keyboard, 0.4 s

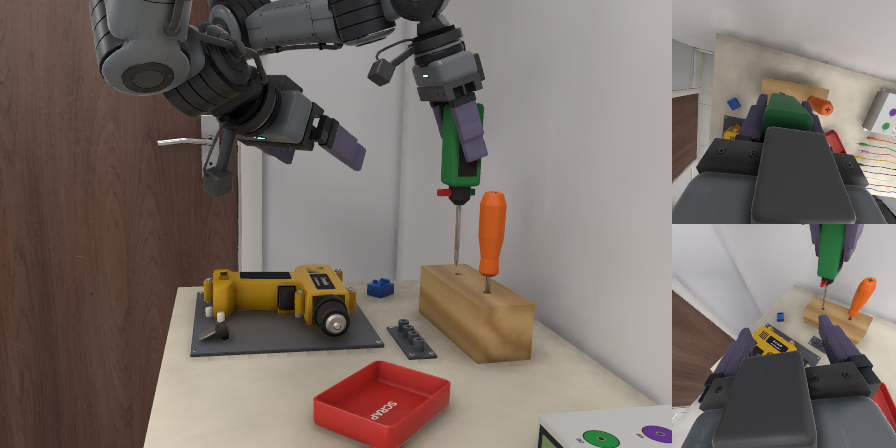R -19 64 768, 52 42 74, 82 0 -57, 94. L 173 60 842, 34 94 7, 23 -1 -97, 46. Base. Camera 297, 0 19 98, 100 -2 0

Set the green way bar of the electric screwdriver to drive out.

R> d1 w1 L> a54 r7 w1 e10 x9
